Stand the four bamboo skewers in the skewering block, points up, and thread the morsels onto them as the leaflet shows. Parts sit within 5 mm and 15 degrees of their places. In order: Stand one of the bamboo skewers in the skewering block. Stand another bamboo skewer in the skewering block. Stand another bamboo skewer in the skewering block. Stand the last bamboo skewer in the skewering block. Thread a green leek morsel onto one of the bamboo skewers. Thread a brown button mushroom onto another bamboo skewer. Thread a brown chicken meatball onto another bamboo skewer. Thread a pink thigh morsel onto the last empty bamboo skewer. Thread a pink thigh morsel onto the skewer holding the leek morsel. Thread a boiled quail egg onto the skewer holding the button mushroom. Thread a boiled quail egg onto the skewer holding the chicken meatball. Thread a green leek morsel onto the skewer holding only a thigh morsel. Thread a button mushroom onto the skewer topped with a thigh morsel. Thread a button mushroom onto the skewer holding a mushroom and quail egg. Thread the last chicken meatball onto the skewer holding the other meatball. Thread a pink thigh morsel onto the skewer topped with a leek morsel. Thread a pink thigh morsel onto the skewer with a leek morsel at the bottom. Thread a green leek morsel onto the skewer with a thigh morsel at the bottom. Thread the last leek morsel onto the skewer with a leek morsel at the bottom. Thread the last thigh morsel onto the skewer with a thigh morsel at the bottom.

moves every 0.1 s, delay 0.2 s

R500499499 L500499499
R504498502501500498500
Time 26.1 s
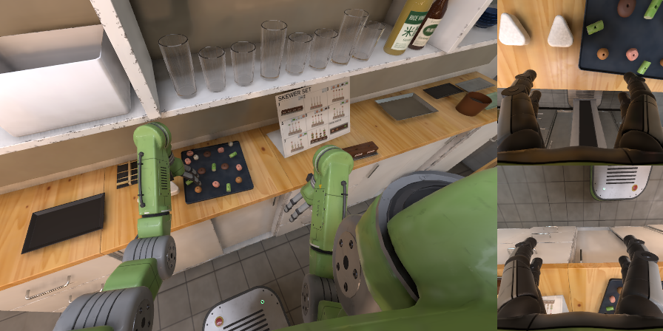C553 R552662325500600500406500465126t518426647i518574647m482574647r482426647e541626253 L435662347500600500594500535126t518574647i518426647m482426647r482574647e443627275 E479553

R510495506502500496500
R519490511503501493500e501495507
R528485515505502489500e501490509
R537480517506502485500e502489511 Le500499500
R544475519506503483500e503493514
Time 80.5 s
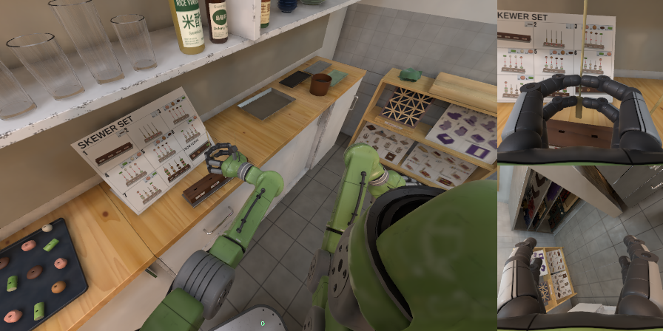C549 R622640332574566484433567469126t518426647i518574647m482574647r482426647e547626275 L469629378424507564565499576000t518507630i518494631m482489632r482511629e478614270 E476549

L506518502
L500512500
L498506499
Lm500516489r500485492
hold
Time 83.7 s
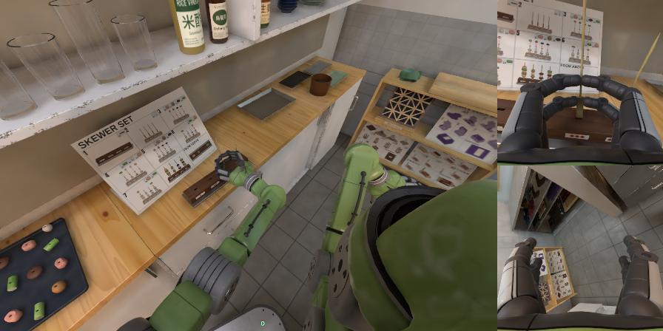C549 R622640332574566484433567469126t518426647i518574647m482574647r482426647e547626275 L474639380429501570569488571000t518508631i518494631m482490632r482512631e481616272 E476549

L501507500495500504500
L499499499500500500500
hold
hold
hold
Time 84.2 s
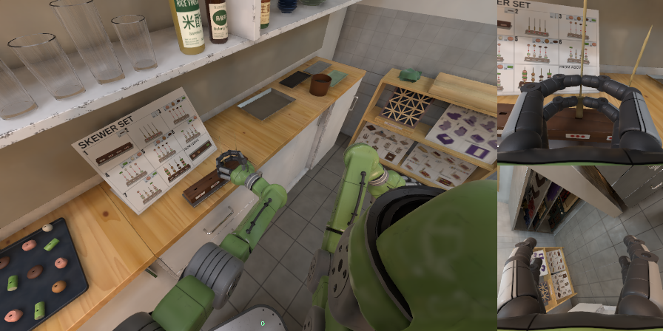C549 R622640332574566484433568469126t518426647i518574647m482574647r482426647e547626276 L475639381429501570570495571000t519508631i518495631m482490631r482512631e482614274 E476549

hold
hold
hold
L499498497502500498500
L498497495505501495500
L498497495505501495500
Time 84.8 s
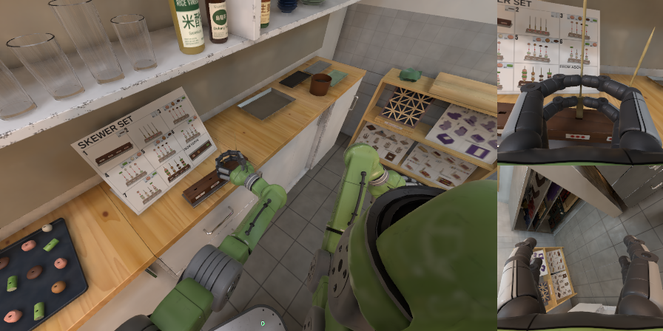C549 R622640332574566484433567469126t518426647i518574647m482574647r482426647e547626275 L474639380429501570570493571000t518508631i518495631m482490631r482512631e482614273 E476549

L498500497
L499501499
L499502499i500512492m500515489r500483489
hold
L500501498
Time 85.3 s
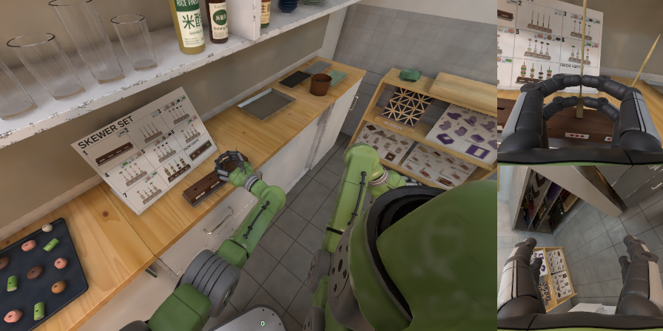C549 R622640332574566484433568469126t518426647i518574647m482574647r482426647e547626275 L474639379429501571570486570000t518508631i518495631m482490631r482512631e481617271 E476549

L500501497499500501500
L499501498
L499501499498500502500
L500499500497500503500
L501500500496500503500
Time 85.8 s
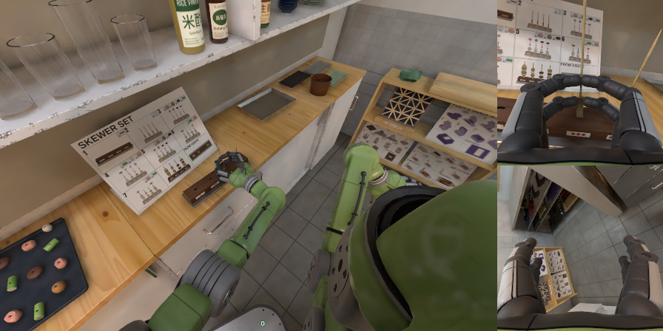C549 R622640332574566484433568469126t518426647i518574647m482574647r482426647e547626275 L474640379429501571570488570000t518508631i518495631m482490631r482512631e481617271 E476549

L502501500496500504500
L502503500497500504500
L501504500498500503500
L500504500498500501500
L500505499
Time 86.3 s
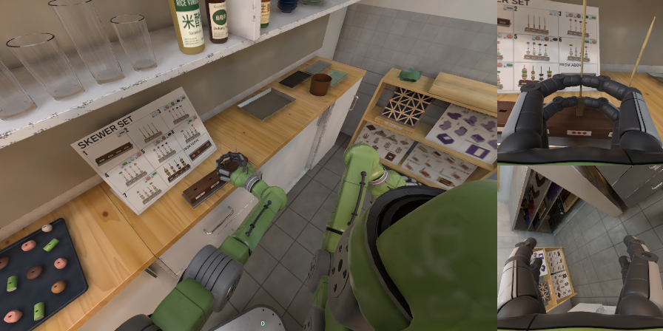C549 R622640332574566484433567469126t518426647i518574647m482574647r482426647e547626275 L475642380429501570570497571000t518508631i518495631m482490631r482512631e482615273 E476549

L500504499
L500505499
L499505499
L499505498
L499504498
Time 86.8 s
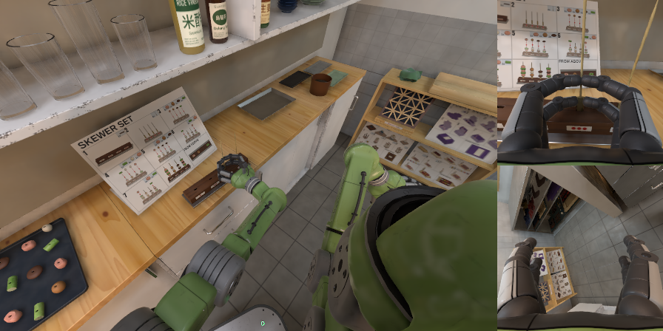C549 R622640332574566484433568469126t518426647i518574647m482574647r482426647e547626275 L475645380429501570570498571000t518508631i518495631m482490631r482512631e483613275 E476549

L500504498
Lt500497498i500506497m500508495r500491495
L499501499t500500501i500501500m500501500r500499500
Lt500501500i500499500m500499500r500501500
Lt500502500i500498500m500498500r500502500
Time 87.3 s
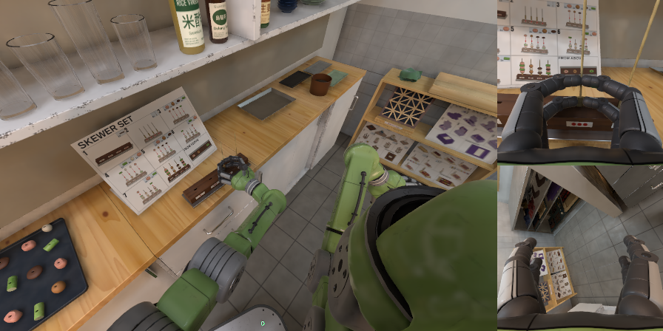C549 R622640331574566484433567469126t518426647i518574647m482574647r482426647e547626275 L475647380429501570570498571000t518508631i518495631m482490631r482512631e484612276 E476549

Lt500503500i500497500m500497500r500503500
Lt500507500i500490500m500494500r500506500
Lt500508499i500489499m500493499r500507499
Lm500495499r500504499
Lr500501500
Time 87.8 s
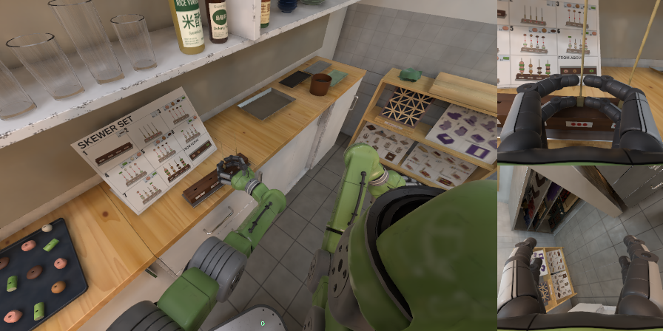C549 R622640331574566484433567469126t518426647i518574647m482574647r482426647e547626275 L475647380429501570570498571008t518513631i518489631m482486631r482516631e484612276 E476549

Lt500501500
hold
hold
hold
hold
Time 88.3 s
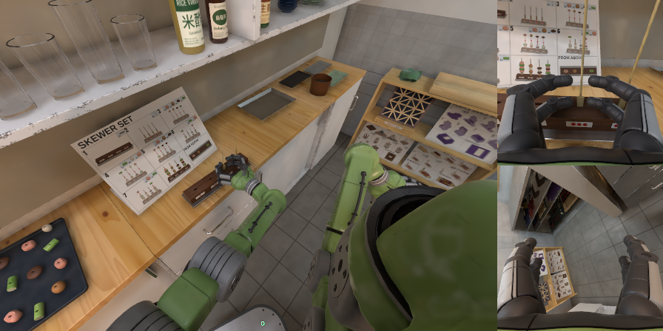C549 R622640331574566484433567469126t518426647i518574647m482574647r482426647e547626275 L475647380429501570570498571020t518518630i518482630m482482630r482519631e484612276 E476549

L508495490
L515491481500499500500t500497500i500503500m500503500r500497500
L509490474500496498500t500498499i500503499m500502499r500497498
L495491472499492495500t500495498i500507497m500507497r500493497
L477494471498488492500t500500499i500501500m500501500r500499500
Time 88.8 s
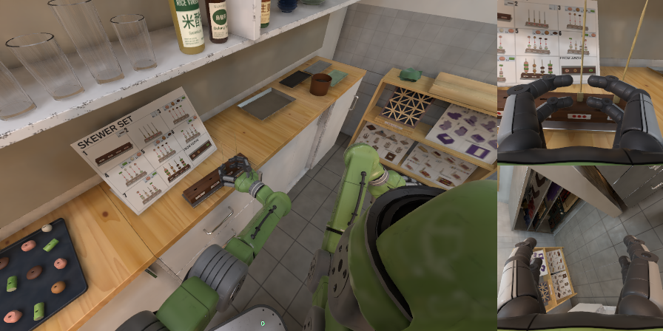C549 R622640331574566484433567469126t518426647i518574647m482574647r482426647e547626275 L479645376428502570570498572017t518516630i518483630m482483630r482517631e484614273 E476549

L462495471497484490500t500498499i500505498m500505498r500495498
L449496468495481488500t500501502i500498502m500499502r500501502
L444496466495480486500t500499500i500503499m500503499r500497499
L441497465495479485500t500501502i500497502m500498502r500502502
L440497465495478486500t500501501r500502501
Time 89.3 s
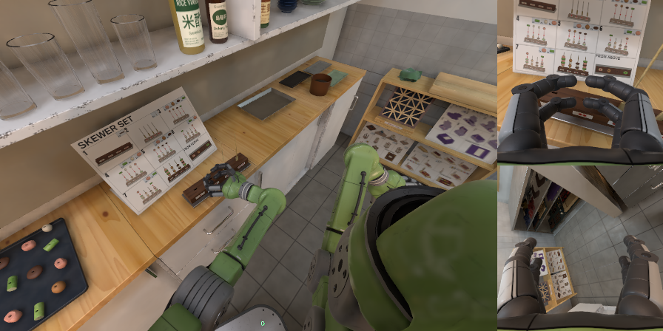C549 R622640332574566484433567469126t518426647i518574647m482574647r482426647e547626275 L462643360416520550549493587011t518514630i518487629m482487629r482513629e477620264 E476549

L439496465495479486500t500501501
L439497465495479486500
L438497465495479486500
L438497465496480486500
L439498465496481486500
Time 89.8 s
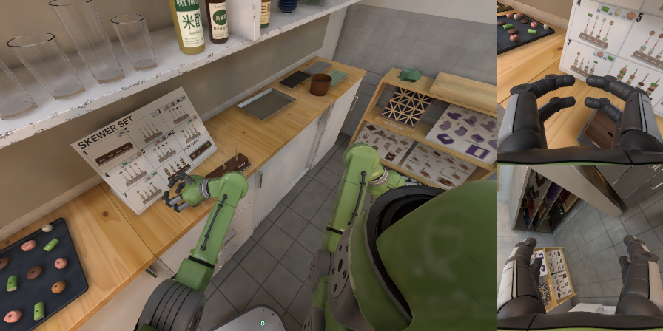C549 R622640332574566484433567469126t518426647i518574647m482574647r482426647e547626275 L431642342412546516514493599014t518515631i518485631m482486631r482515630e464621258 E476549

L438498465495481486500
L438498465495481486500
L438499466496481486500
L440501469497482486500
L446502473497484488500
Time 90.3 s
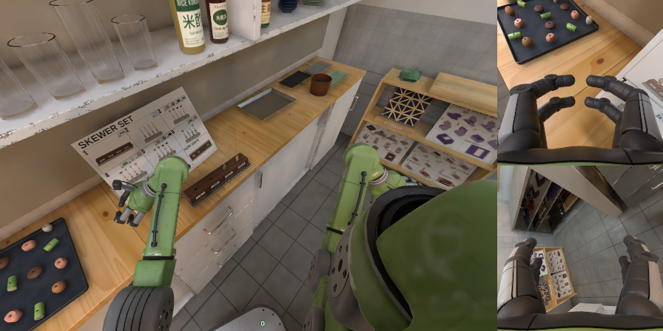C549 R622640332574566484433567469126t518426647i518574647m482574647r482426647e547626275 L400642323427567485480501598014t518515631i518485631m482486631r482515630e450617257 E476549

L456501479497488491500
L467501485498491493500
L478501490499494495500
L487501494500496497500
L494500497
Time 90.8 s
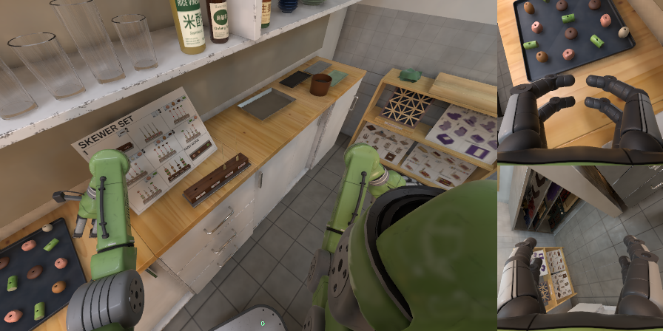C549 R622640332574566484433568469126t518426647i518574647m482574647r482426647e548626275 L378644312446577466460511591014t518515631i518485631m482486631r482515630e436611261 E476549

L498499498
hold
hold
hold
hold
L500500499
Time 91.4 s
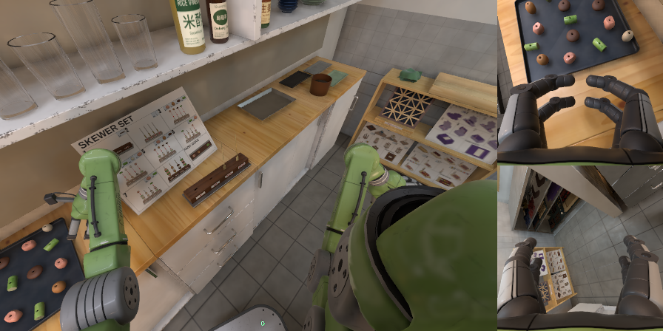C549 R622640332574566484433568469126t518426647i518574647m482574647r482426647e547626275 L375644311448578465458512590014t518515631i518485631m482486631r482515630e434610262 E476549

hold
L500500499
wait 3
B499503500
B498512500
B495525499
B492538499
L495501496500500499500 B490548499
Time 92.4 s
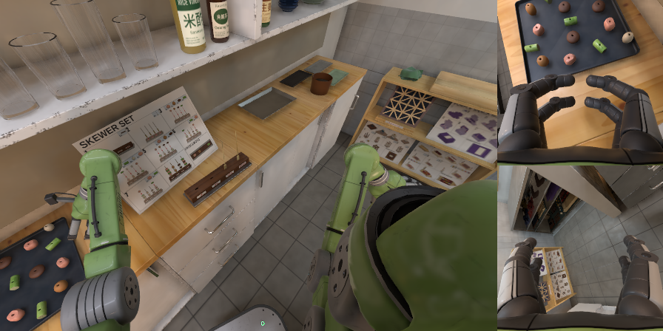C549 R621641331573566484433567469126t518426647i518574647m482574647r482426647e547626275 L374644311448578465458512590014t518515631i518485631m482486631r482515630e433610261 E476549

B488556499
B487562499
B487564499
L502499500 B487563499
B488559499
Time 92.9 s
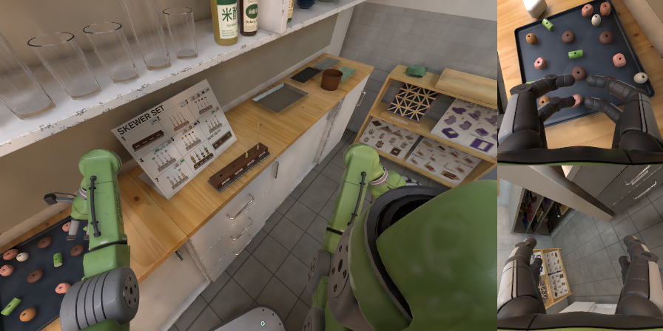C549 R622640332574566484433568469126t518426647i518574647m482574647r482426647e550626277 L375644311448578465458512590014t518515631i518485631m482486631r482515630e437610264 E476549

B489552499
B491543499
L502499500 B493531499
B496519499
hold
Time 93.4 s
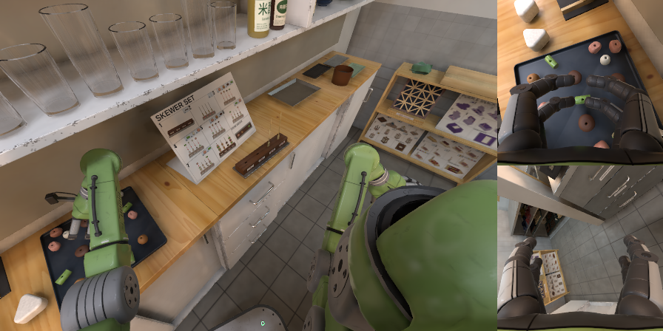C549 R623639332574566484433568469126t518426647i518574647m482574647r482426647e550626277 L376644312449578465458512590014t518515631i518485631m482486631r482515630e437610264 E476549

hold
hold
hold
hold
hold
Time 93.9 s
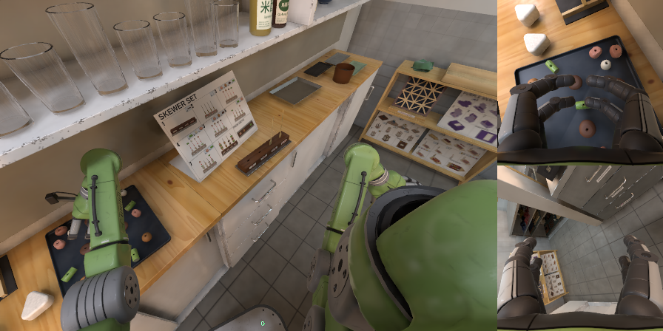C549 R622641331573566484433567469126t518426647i518574647m482574647r482426647e547626275 L375644311448578465458512590014t518515631i518485631m482486631r482515630e433610261 E476549

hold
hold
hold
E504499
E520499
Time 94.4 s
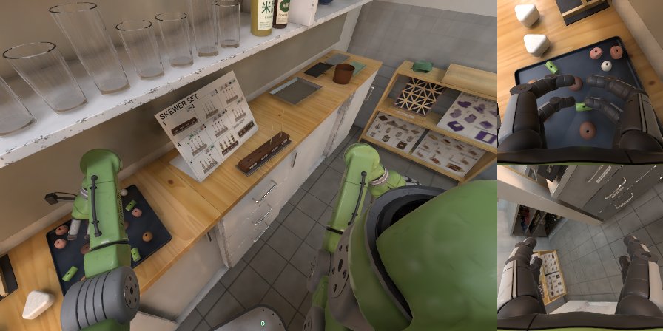C549 R622640332574566484433568469126t518426647i518574647m482574647r482426647e548626275 L375644311448578465458512590014t518515631i518485631m482486631r482515630e434610262 E476549

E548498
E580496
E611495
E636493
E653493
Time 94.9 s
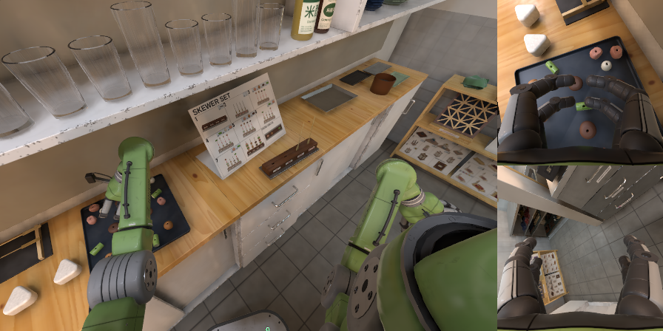C548 R641640304569566469428568484126t518426647i518574647m482574647r482426647e556627264 L396644335442578477478512597014t518515631i518485631m482486631r482515630e443610275 E488548

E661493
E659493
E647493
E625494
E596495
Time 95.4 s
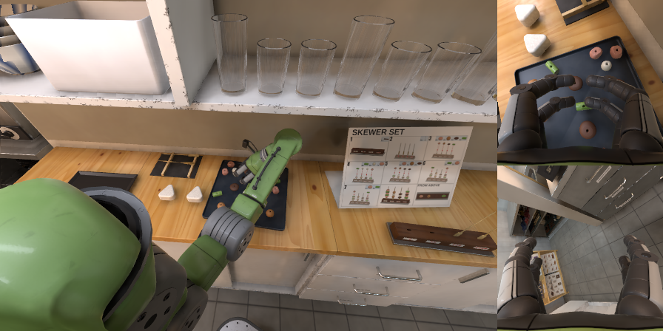C546 R653641178525566429438568541126t518426647i518574647m482574647r482426647e565627212 L505645377443578525554512583014t518515631i518485631m482486631r482515630e494611301 E534546

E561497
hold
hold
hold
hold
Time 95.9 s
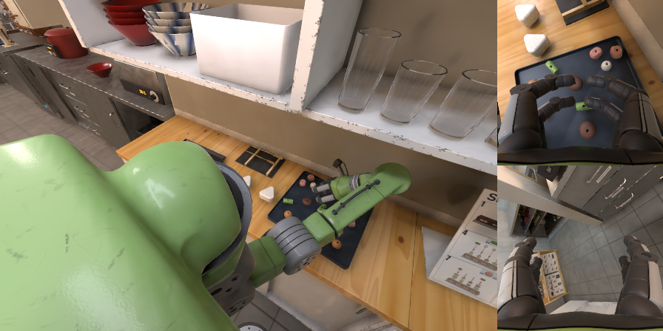C545 R620642120494566425460568562126t518426647i518574647m482574647r482426647e553628187 L565646362458578546583512554014t518515631i518485631m482486631r482515630e525612297 E558545

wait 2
L492499510498498498500
L485499520496496496500
L478499532494494493500
L473498540492493492500
L467498548491492490500
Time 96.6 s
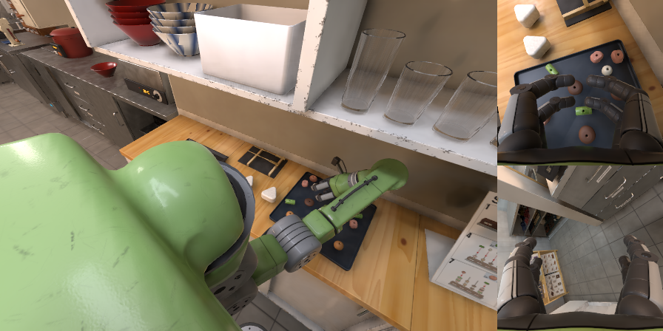C545 R619642119494566425461567562126t518426647i518574647m482574647r482426647e553628186 L564646365459580543582512556014t518515631i518485631m482486631r482515630e524612300 E558545

L463498551491491489500
L460498553491491488500
L459497552491491487500
L458497552492491487500
L458498551492492487500
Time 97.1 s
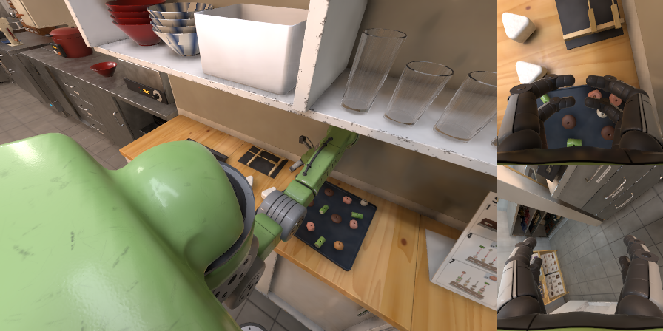C545 R619642119494566425461568562126t518426647i518574647m482574647r482426647e553628186 L547646389469592524575508566014t518515631i518485631m482486631r482515630e519608317 E558545

L458499550492492487500
L459499548493492487500
L464499541495493488500
L471500532497494490500
L480505521499496493500
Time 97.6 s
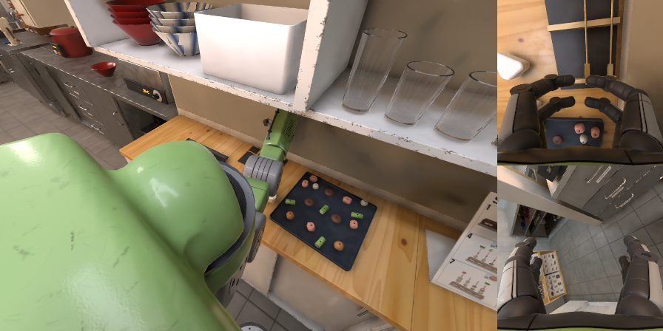C545 R619642119494566425461568562126t518426647i518574647m482574647r482426647e553628186 L527645415488599504565504576014t518515631i518485631m482485631r482515630e508598341 E558545

L489510512500497495500
L496512505
L499509501
L500505498
L500501498
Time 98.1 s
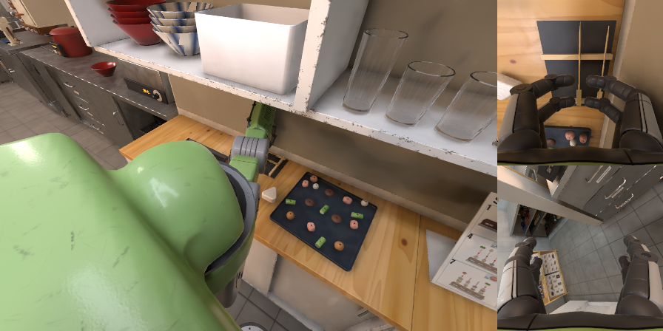C545 R619641119494566425461568562126t518426647i518574647m482574647r482426647e554628186 L518649426500600500559500581014t518515631i518485631m482485631r482515630e501591351 E558545

hold
hold
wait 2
L500498498
hold
L500498498
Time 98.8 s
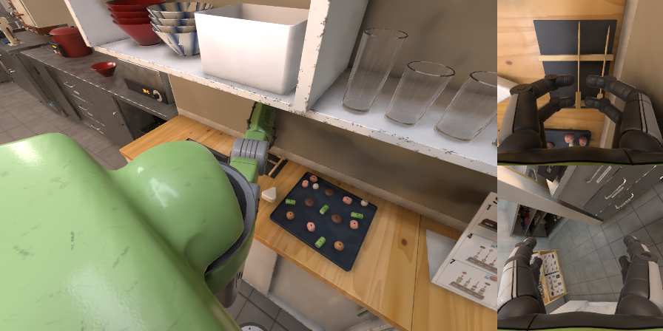C545 R619641119494566425461568562126t518426647i518574647m482574647r482426647e553628186 L518651426500600500559500581014t518515631i518485631m482485631r482515630e501593350 E558545

hold
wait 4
L503505495
L506512492499500499500
L509520489
L510522489499500499500
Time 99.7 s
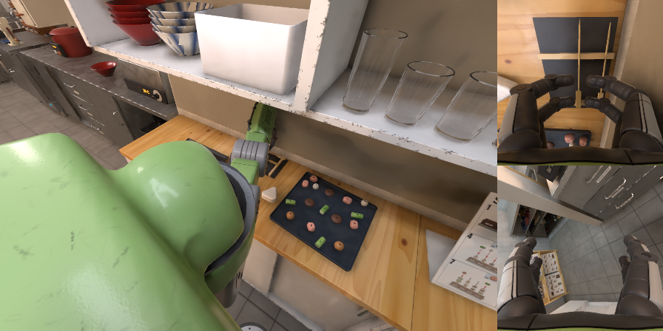C545 R619641119494566425461568562126t518426647i518574647m482574647r482426647e554628186 L519652425500600500559500581014t518515631i518485631m482485631r482515630e501594350 E558545

L508520491
L504514495
L501509498
L500506498
hold
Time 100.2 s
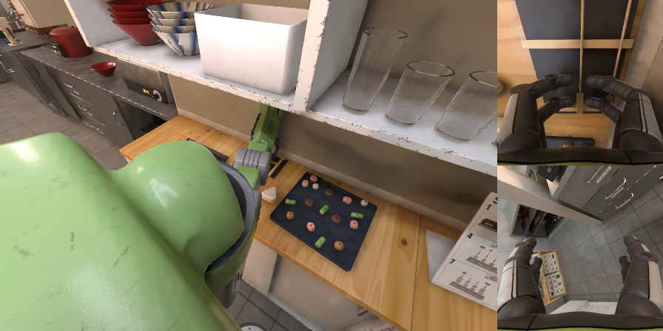C545 R619641119494566425461568562126t518426647i518574647m482574647r482426647e553628186 L522662421501600498559501581014t518515631i518485631m482485631r482515630e503600347 E558545

hold
L499499499t500496500i500503500m500503500r500497500
Lt500494500i500505500m500505500r500495500
Li500505500m500505500
Lt500496500i500505500m500505500r500495500
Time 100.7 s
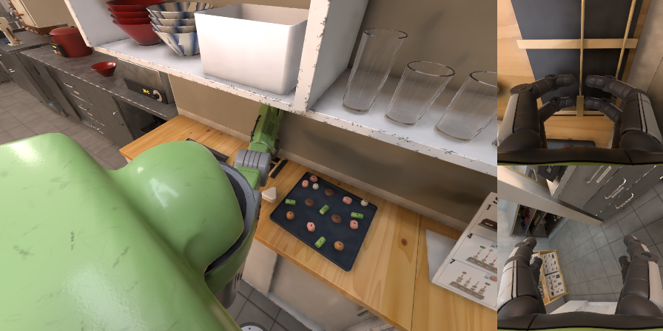C545 R619641119494566425461568562126t518426647i518574647m482574647r482426647e553628186 L522663421501600499559501581011t518513631i518486631m482487631r482514631e503600347 E558545

Lt500496500i500505500m500501500r500499500
Li500505500r500500499
Lt500496500i500505500r500500499
Lt500500499i500503498m500505498r500495498
Lt500497496i500507494m500510494r500490495
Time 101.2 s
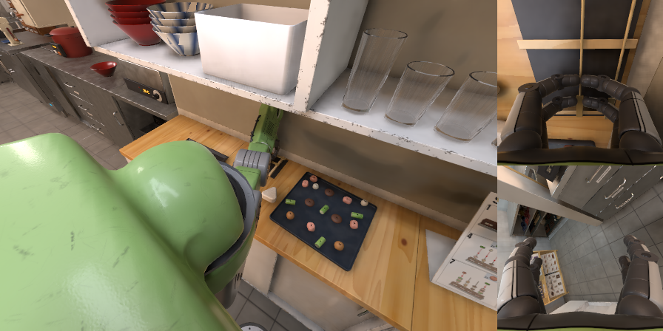C545 R619641119494566425461568562126t518426647i518574647m482574647r482426647e553628186 L522663421501600499559500581000t518507631i518493631m482489631r482512631e503600347 E558545

Lt500494494i500512491m500515491r500486492
Lt500493494r500485491
hold
Lt500493495
L500498499
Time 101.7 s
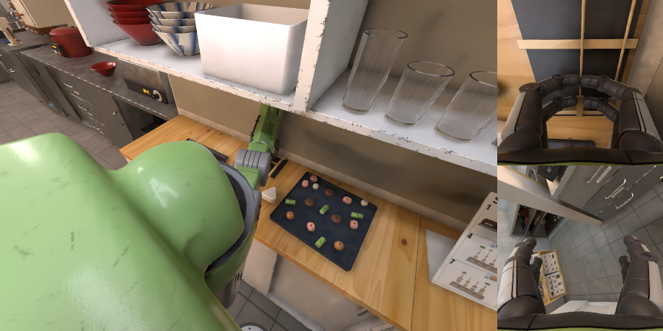C545 R619641119494566425461568562126t518426647i518574647m482574647r482426647e553628186 L522663421501600498559500581000t519507630i518494630m482489631r482512631e503600347 E558545

L500488498501501500500
L502478497502501501500
L508478489503503502500
L516484479503505503500
L524489467505506504500
L529491458508507505500
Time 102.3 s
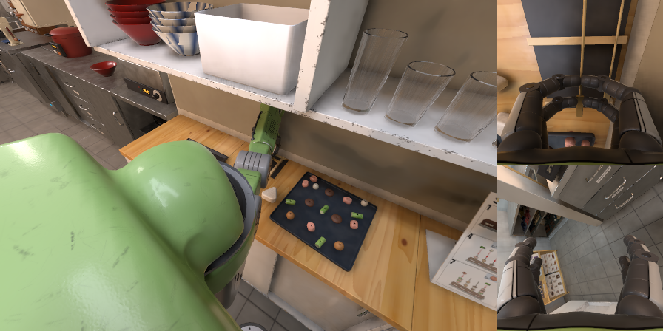C545 R619641119494566425461568562126t518426647i518574647m482574647r482426647e553628185 L524657420500600501561499579000t519507630i518494630m482489631r482512631e503601345 E558545

L534492451510509505500
L539491448511510505500
L543491448512511505500i500510493m500515491r500484490
L545492450513511505500
L545493451514511505500
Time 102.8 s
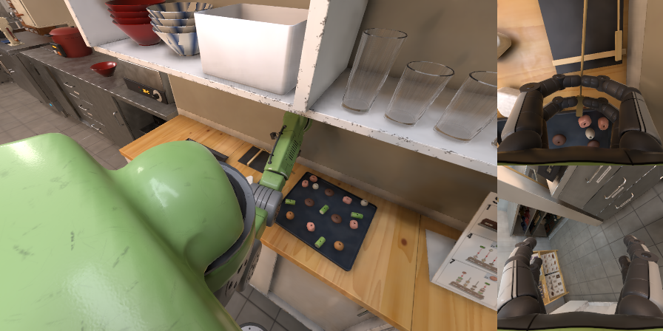C545 R619641119494566425461568562126t518426647i518574647m482574647r482426647e553628186 L539652399494598518572492569000t519507630i518495630m482489631r482512631e509615323 E558545

L545493451514511504500
L544493450514511504500
L543493450514512503500
L542493450514512503500
L541493450514512503500t500495497i500509495
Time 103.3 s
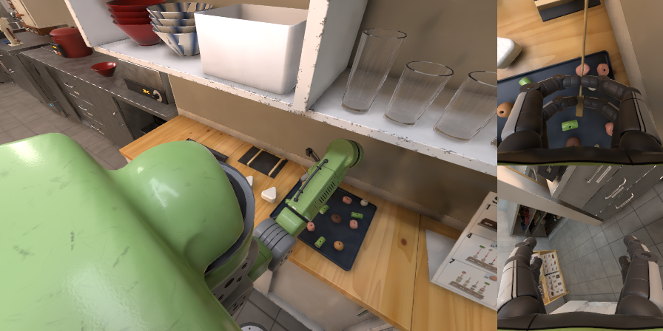C545 R619642119494566425461568562126t518426647i518574647m482574647r482426647e553628186 L563647374492589544585482550000t519506630i518495630m482490631r482512631e514624301 E558545

L541493450515511503500
L540494449515512502500
L540494449515512502500
L539494449515512501500
L539494450515513501500
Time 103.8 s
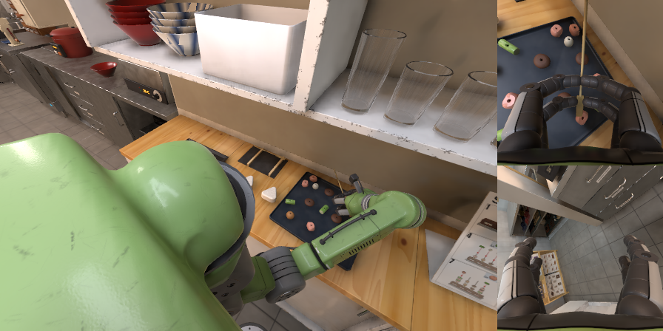C545 R619642119494566425461568562126t518426647i518574647m482574647r482426647e553628186 L585643349500574567594477525000t519506630i518495630m482489631r482512631e517628286 E558545

L538493450515513501500
L538494449515513501500
L537494449516513501500m500515490r500483488
L537494449516514501500
L536494449516514501500
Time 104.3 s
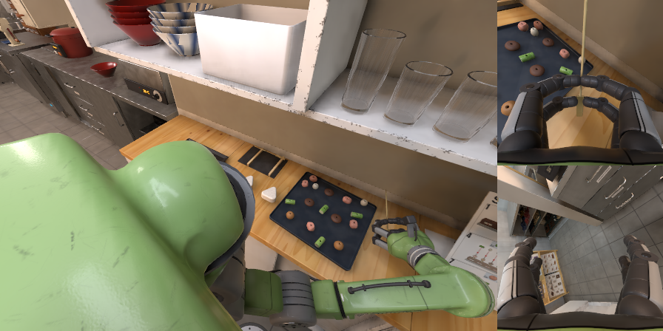C545 R619642119494566425461568562126t518426647i518574647m482574647r482426647e553628186 L607640322515553584597477497000t519506630i518495630m482490631r482512631e523628274 E558545

L536494449516514500500
L536494449516514500500
L536494449516515501500
L535493450516515501500
L532494454515514501500
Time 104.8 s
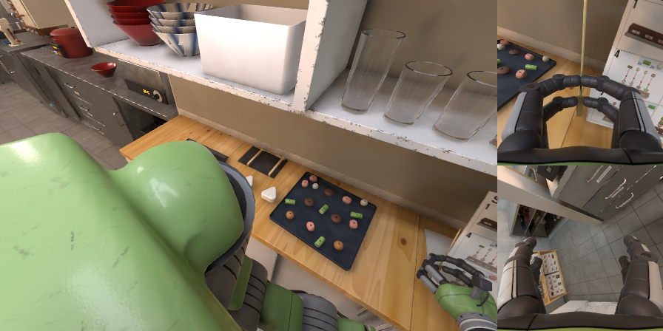C545 R619642120494566425461568562126t518426647i518574647m482574647r482426647e553628187 L627636295535527590593484468000t519506630i518495630m482490631r482512631e531625261 E558545

L527494460513513500500
L521495469511511500500
L515496478508509501500
L510498486505506501500
L506498492503504500500
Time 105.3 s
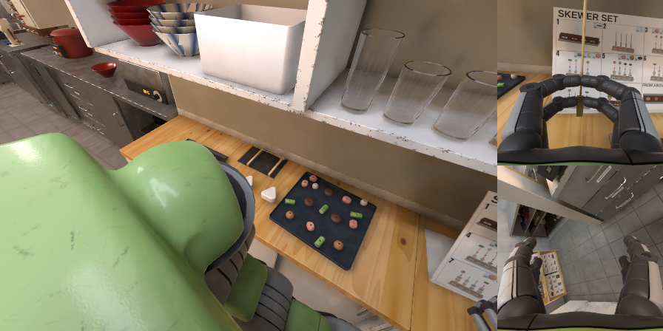C545 R619642120494566425461567562126t518426647i518574647m482574647r482426647e553628187 L643632272555504583584497445000t519506630i518495630m482490631r482512631e539619251 E558545

hold
hold
hold
hold
hold
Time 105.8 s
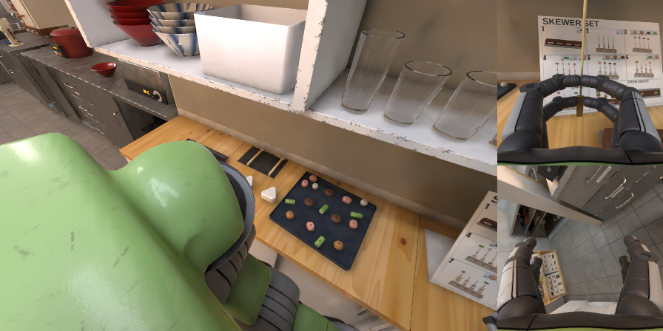C545 R619642120494566425461567562126t518426647i518574647m482574647r482426647e553628187 L647632267560500580580500440000t519506630i518495630m482490631r482512631e540618249 E558545

L498499501
L497499502i500508495r500482487
hold
L498499502
hold
hold
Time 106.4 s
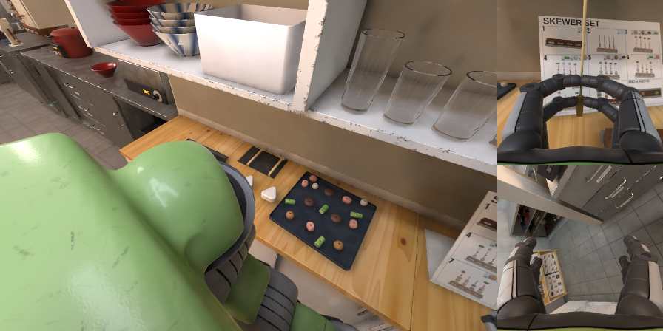C545 R619642120494566425461567562126t518426647i518574647m482574647r482426647e553628187 L647632267560501580580500440000t519506630i518495630m482490631r482512631e540618250 E558545

B500499500
B502493500
B505482500
B509469500
B512459500
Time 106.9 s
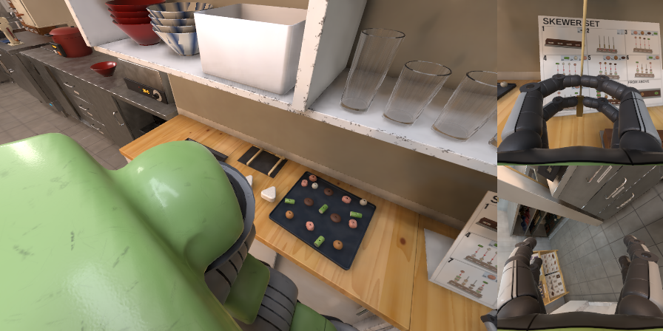C545 R619641119494566425461568562126t518426647i518574647m482574647r482426647e553628186 L647631267560501580580500440000t519506630i518495630m482490631r482512631e540618249 E558545

B514452500
B515449500
B514449501
Li500508496r500481486 B513454501
B511462500
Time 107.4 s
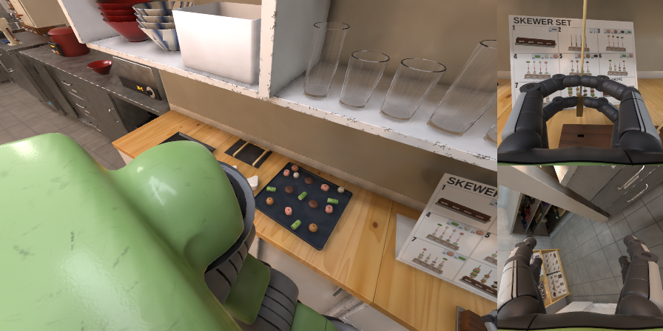C545 R619642120494566425461567563126t518426647i518574647m482574647r482426647e550628189 L647632268560501580580500440000t519506630i518495630m482490631r482512631e537618252 E558545

B508473500
B504485500
hold
L496498502
hold
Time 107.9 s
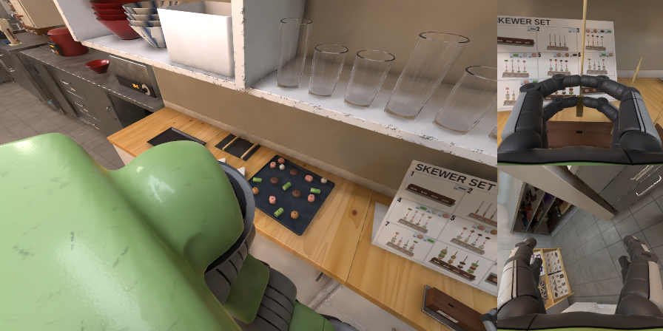C545 R618642121494566425460567563126t518426647i518574647m482574647r482426647e551628188 L646632269560501580580500440000t519506630i518495630m482489631r482512631e538619252 E558545

hold
hold
hold
hold
Lt500496497
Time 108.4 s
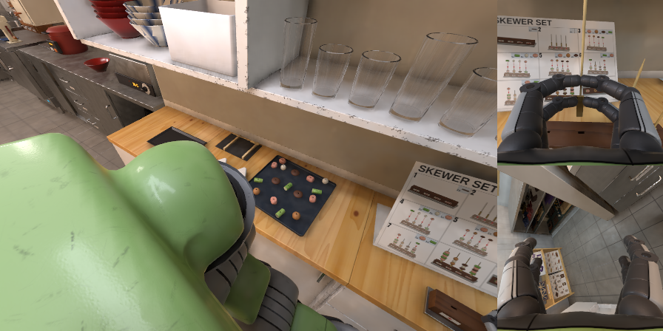C545 R619642120494566425461567562126t518426647i518574647m482574647r482426647e553628187 L647632267560501580580500440000t519506630i518495630m482489631r482512631e540618250 E558545

hold
hold
E499500
E486501
E462502
